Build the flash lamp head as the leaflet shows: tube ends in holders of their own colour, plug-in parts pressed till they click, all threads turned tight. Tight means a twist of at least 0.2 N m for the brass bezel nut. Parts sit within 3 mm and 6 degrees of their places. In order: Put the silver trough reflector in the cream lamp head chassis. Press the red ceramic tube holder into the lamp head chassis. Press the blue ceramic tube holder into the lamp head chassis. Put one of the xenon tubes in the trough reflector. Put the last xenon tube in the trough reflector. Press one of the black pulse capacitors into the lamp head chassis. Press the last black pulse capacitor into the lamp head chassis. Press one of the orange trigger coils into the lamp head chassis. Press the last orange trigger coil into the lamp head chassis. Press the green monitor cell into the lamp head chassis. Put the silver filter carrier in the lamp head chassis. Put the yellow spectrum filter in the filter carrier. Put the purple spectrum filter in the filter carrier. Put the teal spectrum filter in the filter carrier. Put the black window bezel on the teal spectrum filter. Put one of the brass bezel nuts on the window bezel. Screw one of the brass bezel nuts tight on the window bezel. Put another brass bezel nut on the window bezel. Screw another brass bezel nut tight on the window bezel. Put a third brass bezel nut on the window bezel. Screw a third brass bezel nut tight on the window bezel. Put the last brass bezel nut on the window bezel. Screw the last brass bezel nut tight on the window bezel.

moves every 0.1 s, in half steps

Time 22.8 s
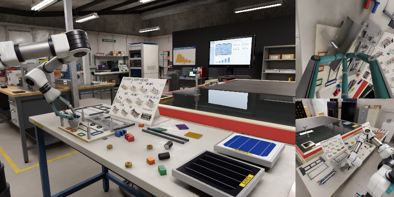C511 R390581534553580529570440538005t500491700i509505699m494505700e422483476

Rt500500499i496498500
Ri496497500m503497499
Rt500501500i495497500
Rt500503499i496497498m504496498
Rt500509496i489493494m512492494
Rt500515494i482489490m520488490
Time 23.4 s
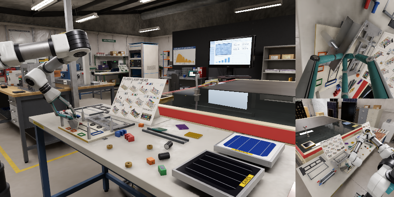C511 R390581534553580529570440538001t500490699i505503699m496503700e422483476

Rt500517493i480488490m521487489
hold
hold
R498486498498500502500
R501476494493498507500
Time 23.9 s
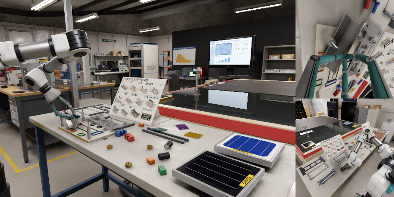C511 R390581534553580529570440538000t500492698i505502699m497502699e422483475

R515470489486496515500
R529472487478494524500t500515495
R548476485470490535500
R560482484466488543500
R568486483463486549500
